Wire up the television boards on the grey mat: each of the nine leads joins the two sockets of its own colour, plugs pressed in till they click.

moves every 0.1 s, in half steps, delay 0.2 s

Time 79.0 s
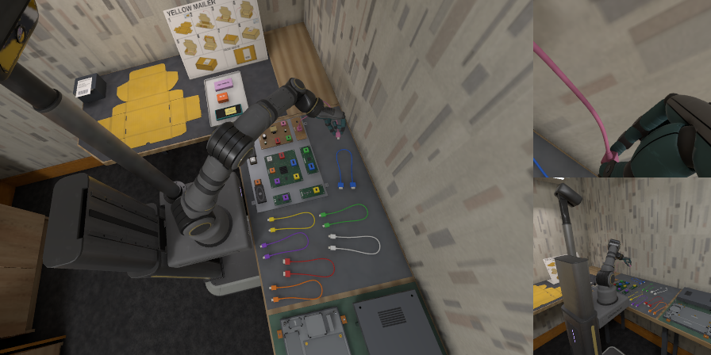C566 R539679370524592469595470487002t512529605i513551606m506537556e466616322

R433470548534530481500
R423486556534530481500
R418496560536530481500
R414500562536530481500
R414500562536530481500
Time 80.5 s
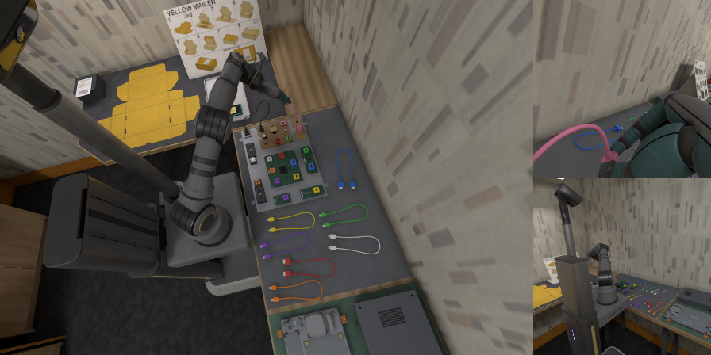C566 R497676404557581510550476417002t512529605i513551606m506537555e452623343

R476600513534530481500
R480602511534528481500
R482598510530524483500
R486590510524520487500
R490576506518514490500
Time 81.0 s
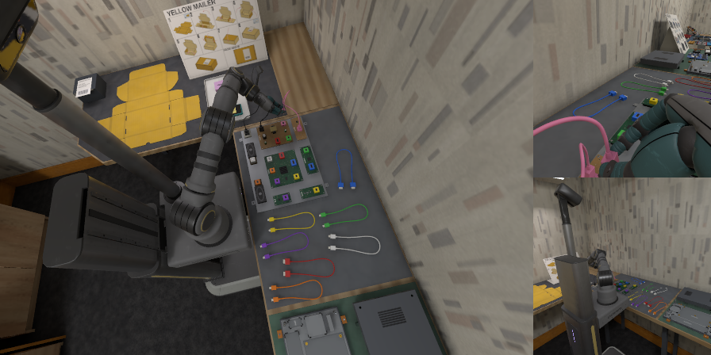C566 R492695408570570516530492405002t512529605i513551606m506537555e450635352

R494562502
R498546500
R500532498
R500520500
hold
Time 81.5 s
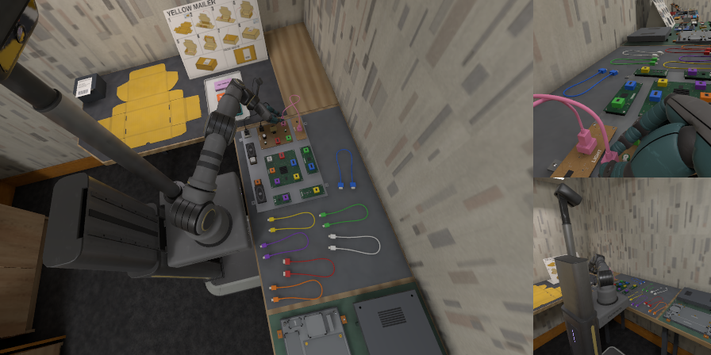C566 R490708409575564516522500402002t512529605i513551606m506537555e448646356

hold
hold
hold
R502504500498504496500
R502508502496506494500
R502512502494506494500
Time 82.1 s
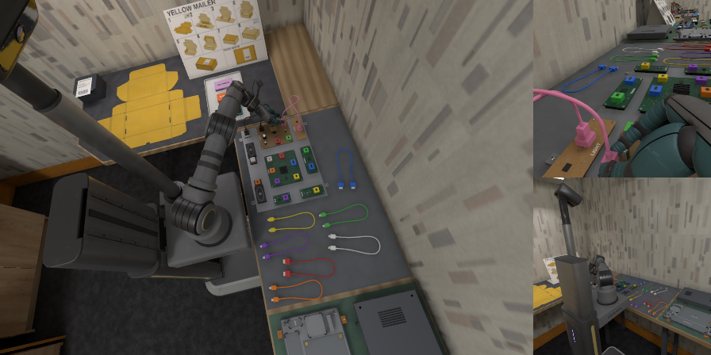C566 R490710409575564517522500402002t512529605i513551606m506537555e448648357

R502510500
R502508498
R500508498500500498500
hold
hold
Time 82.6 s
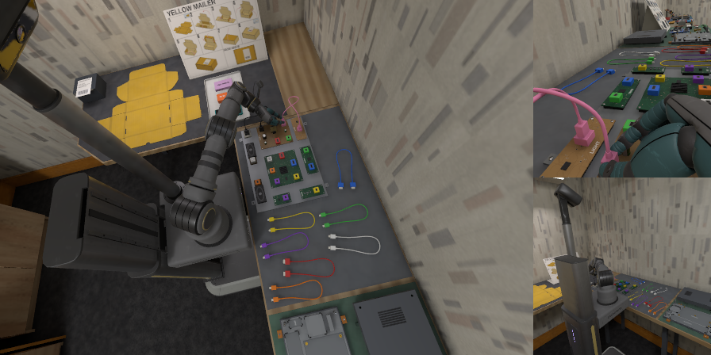C566 R490712410577562513519496402002t513529605i513551606m506537555e446653358

R502502498
Rt500509497i501491497m500500499
Rt500510497i501490497
Rt500511496i502489496m500500498
R502502498498498506500t501518493i503483493
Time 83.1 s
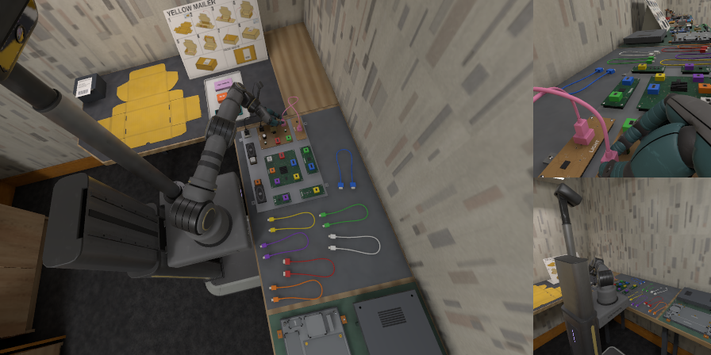C566 R490713410578562513519497402002t513529605i513551605m506537555e446654358

R502502500494494516500t503526489i505475489
R504502500489492526500t503526488i505475488
R508504502485490532500t502526488
R510506502485492534500m500501499
R510506502487494536500
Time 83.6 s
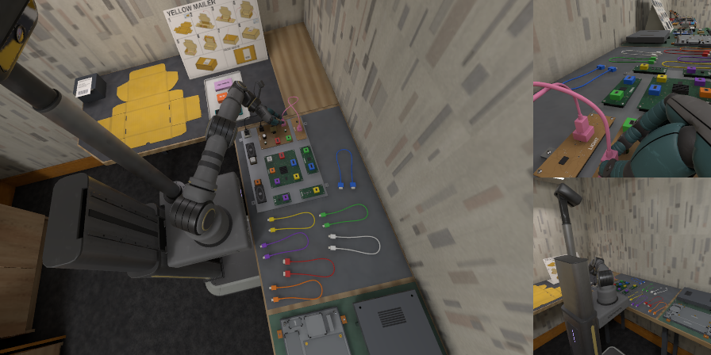C566 R490713410572568513522495403001t513530604i513551605m506537553e447653358

R504506500491496530500
R496506498495498522500
R492508496
R490510496
R496510498
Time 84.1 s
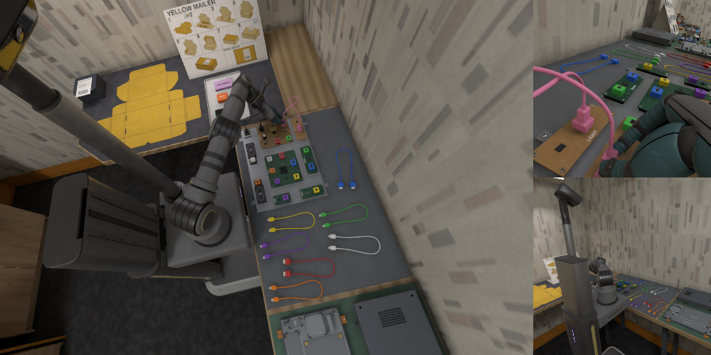C566 R491713410558581509526493404001t514531604i513551605m506538553e450652357

R502510500
R506510500
R506508500
hold
Rt500524489
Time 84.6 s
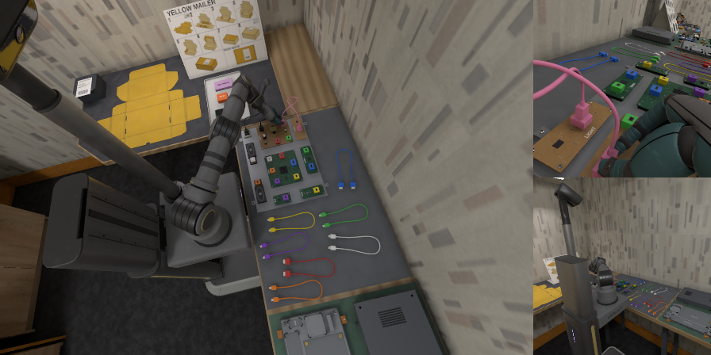C566 R490714410557582509526493404001t515531604i513551605m506538553e450652357

hold
hold
R500508500498498500500t500530484i506469483
R500508500496498500500t501532483i507468481
R500512500494496500500i507467481
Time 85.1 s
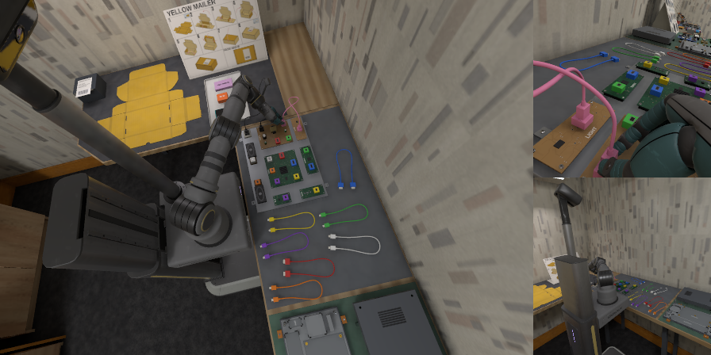C566 R491714410557582509526493404001t515531604i513551605m506538553e450653357

R500512500492496500500
hold
hold
hold
hold
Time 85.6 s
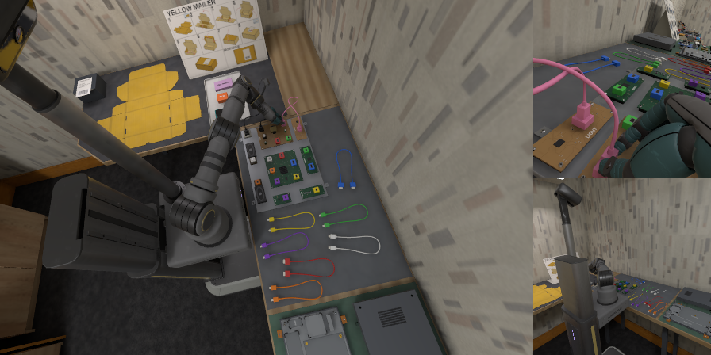C566 R490715410558581507528489405001t515531604i513551605m506538553e449654358

R502504498t500525488i505474487
R502496498t499509497i501490497
R498492498t500499500i500501500
R494490496t500499500i500501500
R484484496t500498500i500501500
R474476493t500498500i500501500
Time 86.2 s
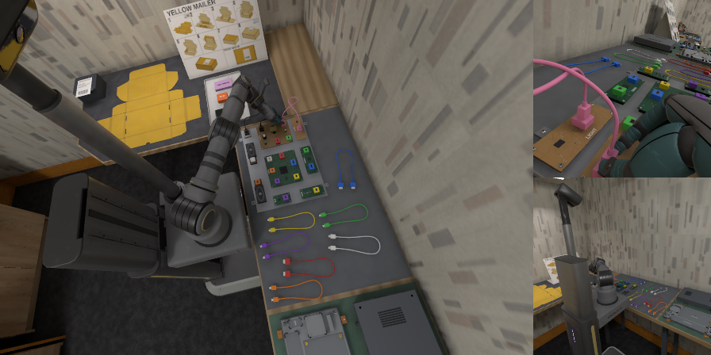C566 R490714410557582507528488405002t514530604i513552606m506538553e449654357

R468462493502498500500t500493500i500505500m500500501
R468448493502494500500t499489500i500509500m500501503
R474426493500486500500i500506500m500499505
R482406494500480500500t499494500m499500505
R488384494500474500500m499500505
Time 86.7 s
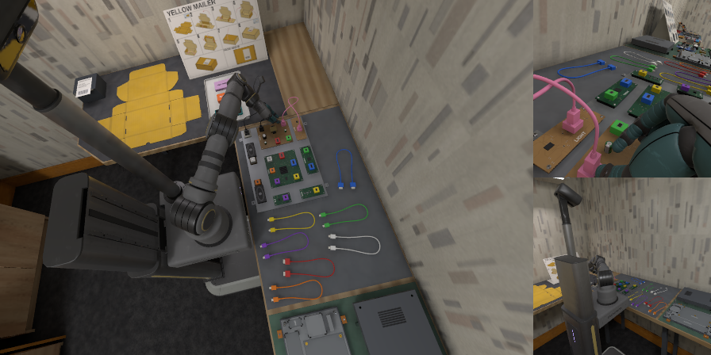C566 R486709409557582508529489405012t514523605i513558606m506538554e449648356

R496370494500470500500t499499500m500499504
R500372494500468500500m500500502
R502382496500470500500m500500501
R502408496500478500500m500500501
R502434496500484500500m500499502
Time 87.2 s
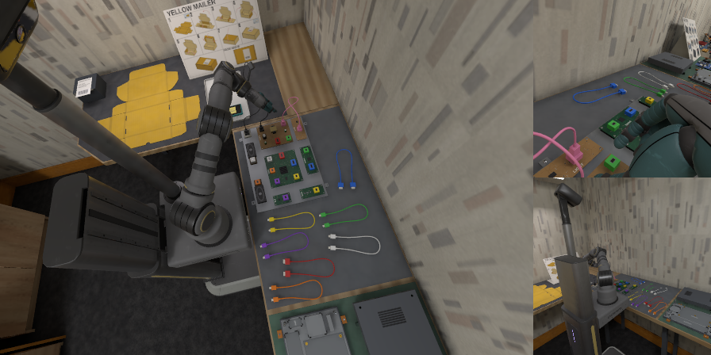C566 R483687409555582518545489412019t513518605i513561606m505537560e449629348

Rm500500501
R502482498m500500501
hold
hold
hold
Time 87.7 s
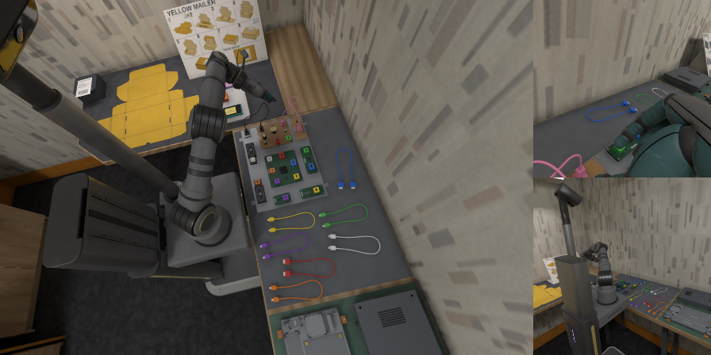C566 R483675409552582524555489417019t513518605i513561606m505537562e449621342

hold
R506500494498500500500
R524506481492504504500
R561518452480508509500
R604534411467516521500e541500479
R645550364453522535500e559500465
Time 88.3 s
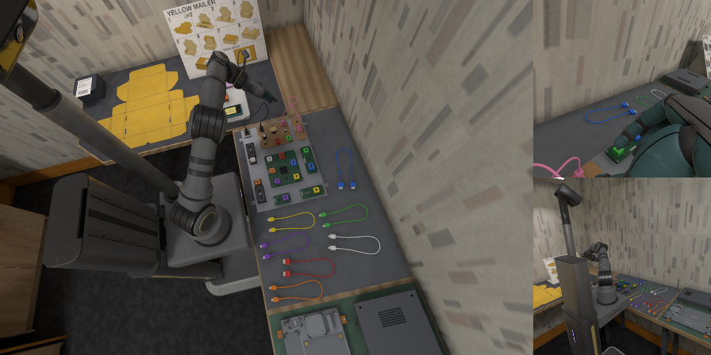C566 R485675408552582522554488417019t513518605i513561606m505537562e449621342

R669560310445530551500e575500450
R674568262442536567500e590502432
R657570220448540581500e592502414
R628566193458544593500e589502400
R586560186472544597500e579504392
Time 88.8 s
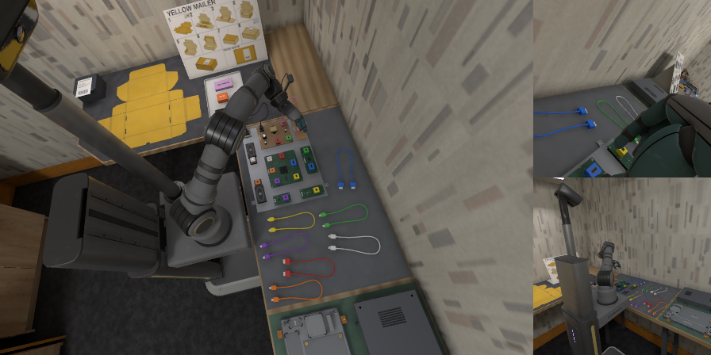C566 R513686375526595485545474415019t513518605i513561606m505537562e461621335

R546550197488544596500e565502390
R511542226500542588500e551504391
R486530270510536574500e536502403
R475522321513530558500e524502421
R475514379513520540500e513500444
